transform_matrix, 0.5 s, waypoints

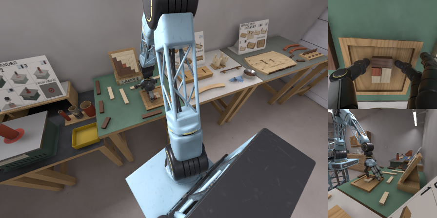R 601 -181 38, 4 -1 -100, 96 -27 4, 68, tips 0 -47 176, 30 106 170, 0 45 178, -30 109 170. Base. Camera -1 157 748, 48 -38 -79, -62 -78 0
matrix: 0.273 0.961 0.037 0.601 0.962 -0.273 -0.013 -0.181 -0.002 0.039 -0.999 0.038; gripper: 0.068; thumb: 0.000 -0.047 0.176; index: 0.030 0.106 0.170; middle: 0.000 0.045 0.178; ring: -0.030 0.109 0.170
base: 0.000 0.000 0.000

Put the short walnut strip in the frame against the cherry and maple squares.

matrix: 0.273 0.961 0.037 0.601 0.962 -0.273 -0.012 -0.180 -0.002 0.039 -0.999 0.054; gripper: 0.088; thumb: 0.000 -0.058 0.176; index: 0.030 0.124 0.157; middle: 0.000 0.055 0.178; ring: -0.030 0.124 0.158
